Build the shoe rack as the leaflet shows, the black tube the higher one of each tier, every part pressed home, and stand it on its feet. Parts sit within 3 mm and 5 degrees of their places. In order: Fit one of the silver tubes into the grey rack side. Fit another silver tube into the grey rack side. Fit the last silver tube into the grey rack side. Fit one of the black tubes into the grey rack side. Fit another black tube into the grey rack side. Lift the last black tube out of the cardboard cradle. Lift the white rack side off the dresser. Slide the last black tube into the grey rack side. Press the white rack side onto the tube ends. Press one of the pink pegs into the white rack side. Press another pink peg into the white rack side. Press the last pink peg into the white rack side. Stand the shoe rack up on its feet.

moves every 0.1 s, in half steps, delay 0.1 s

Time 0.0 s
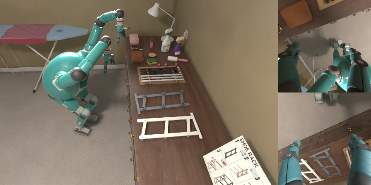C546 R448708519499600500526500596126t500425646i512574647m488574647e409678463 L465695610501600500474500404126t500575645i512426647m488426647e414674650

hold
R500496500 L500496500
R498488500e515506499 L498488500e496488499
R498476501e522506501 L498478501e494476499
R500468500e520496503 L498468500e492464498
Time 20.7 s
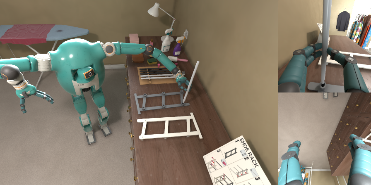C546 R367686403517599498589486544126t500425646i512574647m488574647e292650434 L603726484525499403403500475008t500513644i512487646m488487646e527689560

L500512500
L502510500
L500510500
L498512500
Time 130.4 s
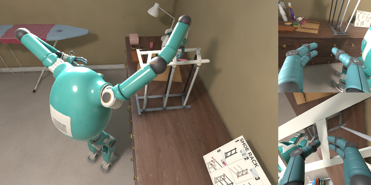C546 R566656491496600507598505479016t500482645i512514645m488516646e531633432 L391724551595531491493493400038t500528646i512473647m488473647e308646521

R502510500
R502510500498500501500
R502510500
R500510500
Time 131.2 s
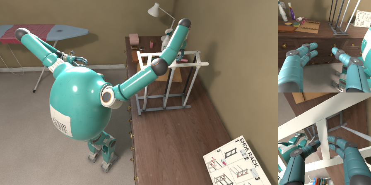C546 R566661491495600505597506478016t500482645i512514645m488516646e533634431 L391724551595531491493493400038t500528646i512473647m488473647e308646521

R500510500
R502512500
R501510502 L500500500
R500510502
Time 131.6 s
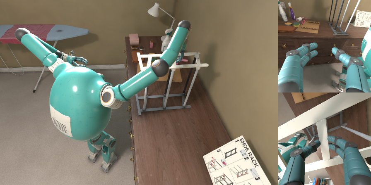C546 R566663491495600505597506478016t500482645i512514646m488516646e533635430 L391724551595531491493493400038t500528646i512473647m488473647e308646521

R500508502
R500506500
R502506500
R501508502
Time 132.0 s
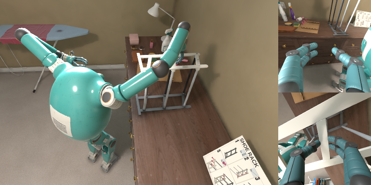C546 R566664491495600506597506478016t500482645i512514645m488516646e534635429 L391724551595531491493493400038t500528646i512473647m488473647e308646521

R501510502i500471485
R503514503
R503516503
R503518503
R505520503e510516494
R505524503t500539475i500470485m500468484e510514494
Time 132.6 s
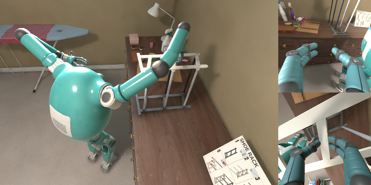C546 R566665491495600506597506479016t500482645i512514645m488516646e534636428 L391724551595531491493493401038t500528646i512473647m488473647e308646522

R503500503500500500500
L503500503
R501502502
L500498500
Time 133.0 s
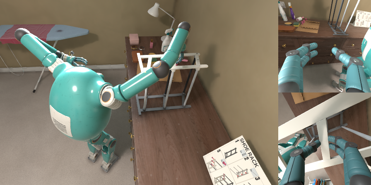C546 R567665491495600506598506479016t500482645i512515646m488517646e534636428 L391724551595531491493493401038t500528646i512473647m488473647e308646522

hold
hold
R500502500498500501500
hold
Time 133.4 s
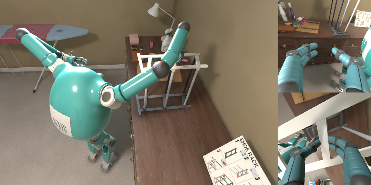C546 R567665491495600506598506479016t500482645i512515646m488517646e534636429 L391724551595531491493493400038t500528646i512473647m488473647e308646521

R500500500
hold
R500498500
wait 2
Rt500522490i500484493m500482493
Rt500499500i500499500m500499500
Rt500499500i500501500m500501500
R498500500t500498500i500502500m500502500
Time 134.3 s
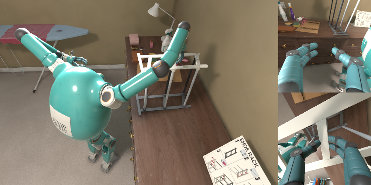C546 R567664491495600506597506479020t500480646i512516646m488518647e534636429 L391724551595531491493493400038t500528646i512473647m488473647e308646521

R498502500500500500500t500498500i500503500m500503500
Rt500493500i500509500m500508500
Rt500490500i500513500m500511499
Rt500493500i500510500m500508499
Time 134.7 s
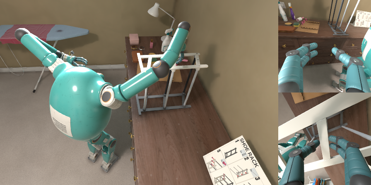C546 R566664491495600506597506479030t500476646i512521646m488523647e534636429 L391724551595531491493493400038t500528646i512473647m488473647e308646522

Rt500496500i500505500
Rm500501500
hold
hold
R500480500 L479498501504504501500
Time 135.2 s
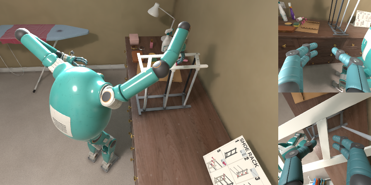C546 R566665491495600506597506479042t500470646i512529646m488529646e534636429 L391724551595531491493493400038t500528646i512473647m488473647e308646522

R500460498 L458494504510508500500
R498448489506500499500 L439492506515512499500
R500450475513500499500 L426492507518516500500
R505472454522498501500 L415488504522520501500
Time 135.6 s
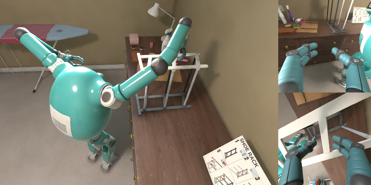C546 R566654489496599510598507479042t500470646i512529646m488529646e532633429 L379722552594532486485503401038t500528646i512473647m488473647e309643519

R509502438531498501500 L408488498525522500500
R515514430535498500500 L408488496525524500500
R520512425535498498500 L410488497522526501500
R523514421533502498500 L418488497518522502500
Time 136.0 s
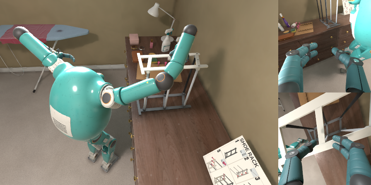C546 R569656474496594534598511482042t500470646i512529646m488529646e538641402 L358720552590536476468521408038t500528646i512473647m488473647e309641518

R524518419532506497500 L431490497516518500500
R520522427527506498500 L447492497513516499500
R512526435523504499500 L462494497508512500500
R504522450516504502500 L480496499
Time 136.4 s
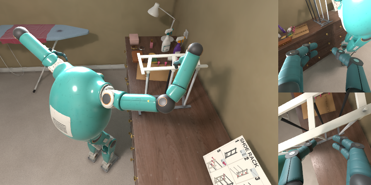C546 R573660459499585553597513481042t500470646i512529646m488529646e538657381 L346718551587539470457529414038t500528646i512473647m488473647e309642519

R501518463512502501500 L494498501502502500500
R500510482
R501504494502500500500
hold
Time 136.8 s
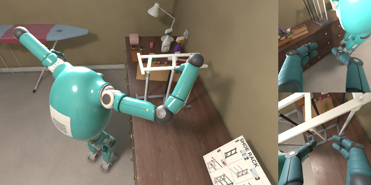C546 R573662454500581558597514481042t500470646i512529646m488529646e537663375 L345718551587539469457530415038t500528646i512473647m488473647e309642519

hold
hold
B500500496
B500500490
B500501483
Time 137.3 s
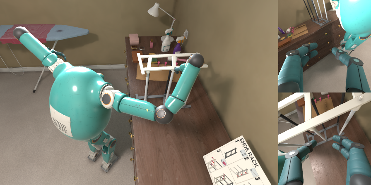C546 R573662453500581558597514480042t500470646i512529646m488529646e536662374 L346718552587539469456530415038t500528646i512473647m488473647e310642520

B500501476
B500501468
B500502462
R500500500 B501502456
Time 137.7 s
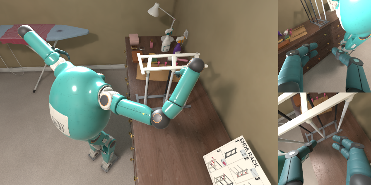C546 R573662440505581558595514472042t500470646i512529646m488529646e529662364 L355718557584539462449530419038t500528646i512473647m488473647e317642530

B501502450
B500502444
B500502440
B500503435
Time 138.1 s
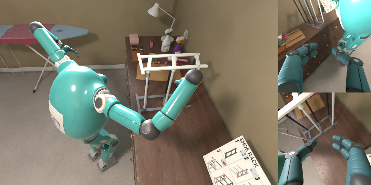C546 R569662417514581556589514457042t500470646i512529646m488529646e513662347 L372718567577539449437530428038t500528646i512473647m488473647e331642546

B501503430
B501503426
B501503423
B500503421
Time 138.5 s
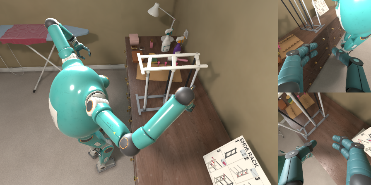C546 R559662385526581552578514439042t500470646i512529646m488529646e488662329 L399718574564539434423530443038t500528646i512473647m488473647e355642563

B500503418
B501503417
B501504416
B501504416
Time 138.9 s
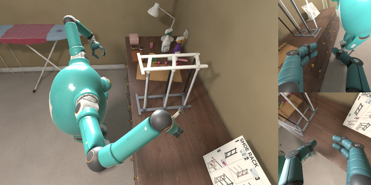C546 R538662353538581544561514422042t500470646i512529646m488529646e456663316 L430718576545539420411530464038t500528646i512473647m488473647e385642576

B501503417
B501503418
L500500498 B500503421
B500503423
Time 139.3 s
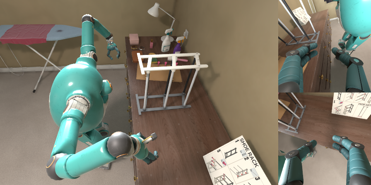C546 R510662326548581533539514409042t500470646i512529646m488529646e421663311 L461718569524539411405530488038t500528646i512473647m488473647e418642581

B500503424
B501503427
B501503432
B501503438
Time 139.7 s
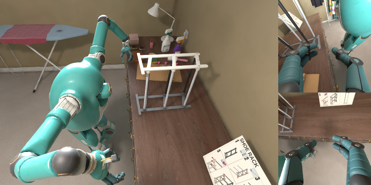C546 R480662309554581522518514403042t500470646i512529646m488529646e391663315 L487718557503539408405530509038t500528646i512473647m488473647e447642578

B500502442
B500502448
B500502453
B500502459
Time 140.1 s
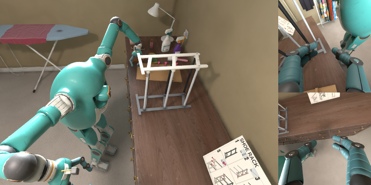C546 R455662301557581512501514401042t500470646i512529646m488529646e369663321 L504718544487539409408530525038t500528646i512473647m488473647e467642572

B500501466
B501501472
B501501479
B500501486
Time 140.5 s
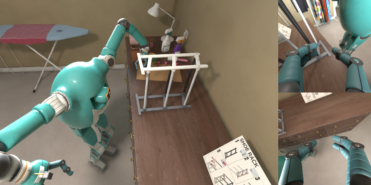C546 R441662299558581506491514401042t500470646i512529646m488529646e358662326 L513718535478539410411530534038t500528646i512473647m488473647e478642568

hold
B498502499
B494507500
B489514500
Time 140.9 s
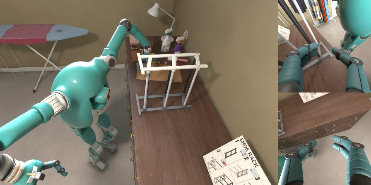C546 R438662299558581506489514402042t500470646i512529646m488529646e356662329 L515718534477539411412530536038t500528646i512473647m488473647e479642569

B485521500
B481526500
B477530500
B475533500
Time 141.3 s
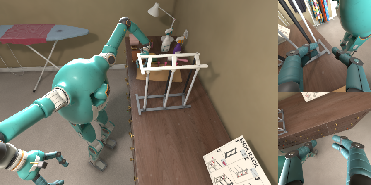C546 R436662311558581506489514402042t500470646i512529646m488529646e354662342 L513718546477539411412530536038t500528646i512473647m488473647e477642582

B474534500
B475534500
B476532500
B478529499
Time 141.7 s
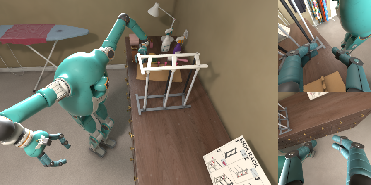C546 R433662329558581505489514402042t500470646i512529646m488529646e351662360 L510718565477539411412530536038t500528646i512473647m488473647e474642600

B481525499
B485520500
B490513501
B495506500
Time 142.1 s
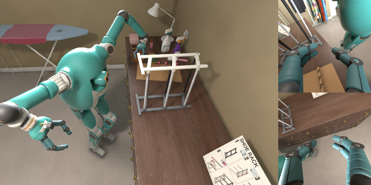C546 R430662342558581505489514402042t500470646i512529646m488529646e349662371 L507718577477539411412530536038t500528646i512473647m488473647e472642611

hold
hold
hold
hold
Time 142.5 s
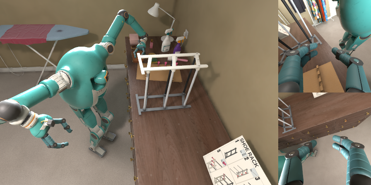C546 R430662342558581505489514402042t500470646i512529646m488529646e349662371 L507718578477539411412530536038t500528646i512473647m488473647e472642611

Lt500499500i500501500m500501500
L502502500501506496500t500496499i500503499m500502499
L504504501500514492500t500486496i500510497m500510497
L506508501500520490500t500495499i500504499m500503499
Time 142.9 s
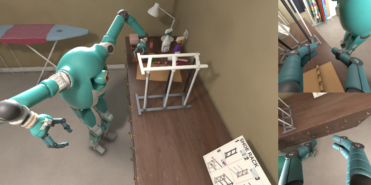C546 R430662343558581505489514402042t500470646i512529646m488529646e349662372 L507718578475540412413532539034t500526645i512475646m488474646e472643612

L507510504501522488500t500487496i500510498m500510498
L509510506500526484500t500505502i500498502m500498502
L509512504500530482500
L509512504500532482500
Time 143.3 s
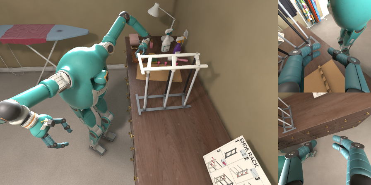C546 R430662343558581505489514402042t500470646i512529646m488529646e349662372 L509721579462544419428541556024t500520644i512480646m488479646e476647613

L509512504500534482500
L510514502502532482500
L508514502502532482500
L508514502500532482500
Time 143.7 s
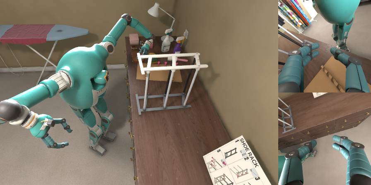C546 R430662343558581505489514402042t500470646i512529646m488529646e349662372 L511724580449551430451549572029t500524645i512478647m488478647e479652613

L510516502500532482500
L510518502500532482500
L508518500500530482500
L509520498501530480500
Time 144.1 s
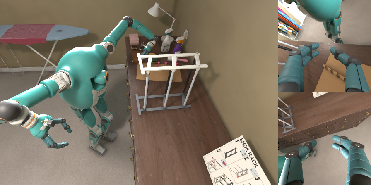C546 R430662343558581505489514402042t500470646i512529646m488529646e349662372 L513728581442558443476555580029t500524645i512478647m488477647e482656613

L509522498501532480500
L509524498501532480500
L509522498501530480500
L509522498500532482500
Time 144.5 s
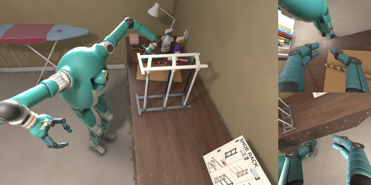C546 R430662343558581505489514402042t500470646i512529646m488529646e349662372 L514732581440567456501556583029t500524645i512478647m488477647e484658613

L508522500502532482500
L508522502502532482500
L508520502503532480500
L507518504503532480500
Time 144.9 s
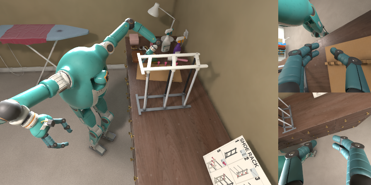C546 R430662343558581505489514402042t500470646i512529646m488529646e349662372 L516737581441575471529553580029t500524645i512478647m488477647e486659612

L505516505502532482500
L507518506502532482500
L507518506504532483500
L506516508504532483500
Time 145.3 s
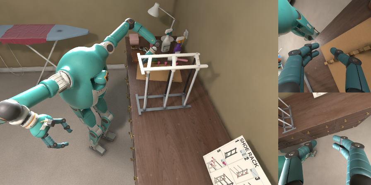C546 R430662343558581505489514402042t500470646i512529646m488529646e349662372 L518741583447584487555545570029t500524645i512478647m488477647e486659612

L506516508502532482500
L507516506502532482500
L509516506502530482500
L511516507502532482500
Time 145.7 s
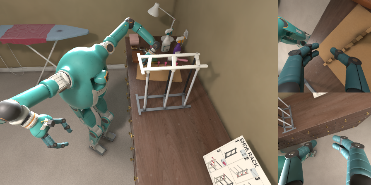C546 R430662343558581505489514402042t500470646i512529646m488529646e349662372 L520745584458591500575535555029t500524645i512478647m488477647e485657612

L511516507502532482500
L511516505502532482500
L511516505500532482500
L511516505500532482500
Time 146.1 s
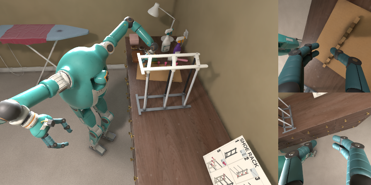C546 R430662343558581505489514402042t500470646i512529646m488529646e349662372 L523749586472595510591523535029t500524645i512478647m488477647e483655612

L511516507502532482500
L511516507502532482500
L511514505500530484500
L511512505499526485500
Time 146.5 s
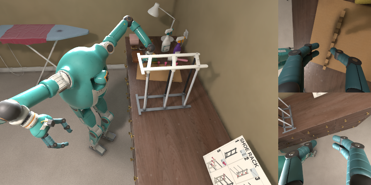C546 R430662343558581505489514402042t500470646i512529646m488529646e349662372 L526752587488598516599510512029t500524645i512478647m488477647e481653612

L509510504501522488500
L507508504500516490500
L503506503500512492500
L502504500
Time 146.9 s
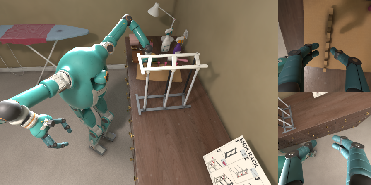C546 R430662343558581505489514402042t500470646i512529646m488529646e349662372 L528754588499598517600501497029t500524645i512478647m488477647e480651612

L500502500500502498500
hold
L500500500
L502502500t500497500i500502500m500503500
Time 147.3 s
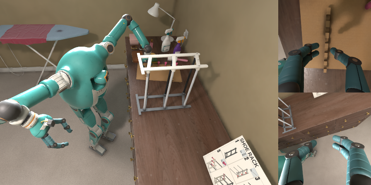C546 R430662343558581505489514402042t500470646i512529646m488529646e349662372 L528755588501598518600500495029t500524645i512478647m488477647e480651612

L506514501496500501500t500495499i500505499m500504499
L507528504494500501500t500498500i500502500m500502500
L509540504494500501500t500493498i500506498m500506498
L508546502494500501500t500501500i500499500m500500501
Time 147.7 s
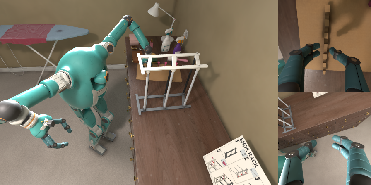C546 R430662343558581505489514402042t500470646i512529646m488529646e349662372 L529760589501599514600500495022t500520645i512481646m488481646e482654612

L504542501i500499500m500499500
L500530500t500503501
L500514500
L500504500
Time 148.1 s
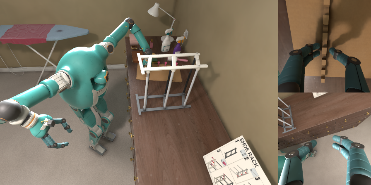C546 R430662343558581505489514402042t500470646i512529646m488529646e349662372 L530767589500599512600500495024t500521645i512480646m488480646e484659613

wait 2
Lt500496500i500504500m500504500
hold
Lt500496500i500504500m500504500
Lt500496500i500504500m500504500
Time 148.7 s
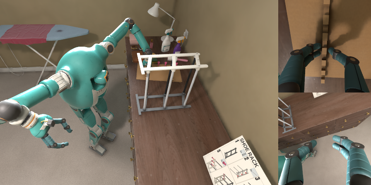C546 R430662343558581505489514402042t500470646i512529646m488529646e349662372 L530767589500599512600500495017t500517645i512484646m488483646e484659613

Lt500496500i500504500m500504500
Lt500496500i500504500m500504500
Lt500496500i500504500m500504500
Lt500496500i500500501m500502500
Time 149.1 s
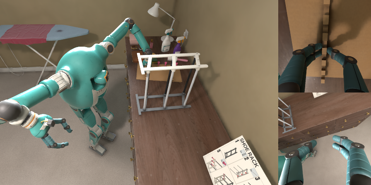C546 R430662343558581505489514402042t500470646i512529646m488529646e349662372 L530767589500599512600500495009t500513646i512487647m488487647e484659613

Lt500498499i500502499m500502499
Lt500494497i500505498m500505498
Lt500491495i500509496m500508496
Lt500490496m500508497
L501500494m500508497
L505500487500496500500
L510500478500494500500
